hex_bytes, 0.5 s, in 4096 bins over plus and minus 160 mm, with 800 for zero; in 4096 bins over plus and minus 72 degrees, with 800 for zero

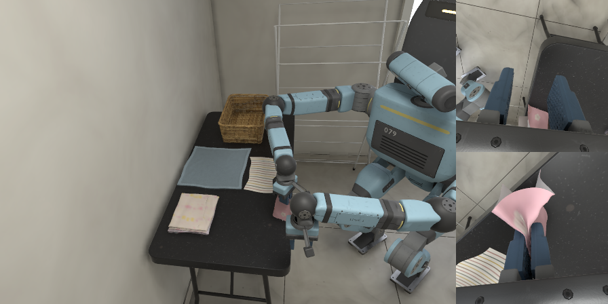R 141 933 907, 0 100 0, -64 0 -77, 4. L 155 872 651, 0 100 0, -99 0 17, 41. Camera 1783, -5 60 80, 100 9 0

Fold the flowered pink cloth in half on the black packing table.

93463D7D57F87FFA35F047FF801800800800800919
